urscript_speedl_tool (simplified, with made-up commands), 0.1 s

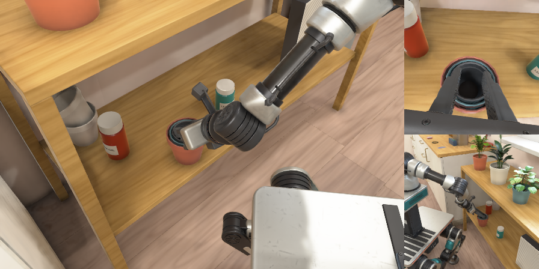R -41 649 585, -39 69 61, 84 0 54, 37. Camera 755, 0 75 66, 100 0 0

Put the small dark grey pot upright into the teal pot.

speedl(in_tool([-0.008, -0.002, 0.006, 0.00, 0.00, 0.00]), a=5)
rq_move(176)
